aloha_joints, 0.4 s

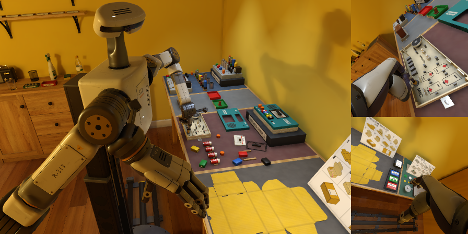R joints -50 70 95 119 93 -98 10, 326 -502 491, 0 0 -100, 100 0 0, 96, tips 15 -12 123, 21 106 124, 4 106 125, -13 107 122, -28 104 102. L joints 63 81 -123 119 -144 85 -9, 232 500 54, 0 7 -100, 30 -95 -7, 0, tips 22 -44 82, 17 -48 124, 6 -44 74, -10 -40 66, -22 -39 60. Torso joints 820. Base. Camera 408 -871 891, -16 86 -48, 99 16 -5
[1.094, 1.414, -2.139, 2.085, -2.507, 1.476, -0.157, 0.00, 0.022, -0.044, 0.082, 0.017, -0.048, 0.124, 0.006, -0.044, 0.074, -0.010, -0.040, 0.066, -0.022, -0.039, 0.060, -0.870, 1.230, 1.664, 2.082, 1.626, -1.706, 0.173, 1.00, 0.015, -0.012, 0.123, 0.021, 0.106, 0.124, 0.004, 0.106, 0.125, -0.013, 0.107, 0.122, -0.028, 0.104, 0.102, 0.820, 0.000, 0.000, 0.000]

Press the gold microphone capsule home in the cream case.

[1.042, 1.162, -2.188, 1.986, -2.438, 1.767, 0.019, 0.00, 0.022, -0.044, 0.081, 0.017, -0.048, 0.125, 0.006, -0.044, 0.074, -0.010, -0.040, 0.066, -0.023, -0.039, 0.060, -0.868, 1.231, 1.669, 2.082, 1.629, -1.711, 0.174, 1.00, 0.015, -0.012, 0.123, 0.021, 0.106, 0.124, 0.004, 0.106, 0.125, -0.013, 0.107, 0.122, -0.028, 0.104, 0.102, 0.819, 0.000, 0.000, 0.000]
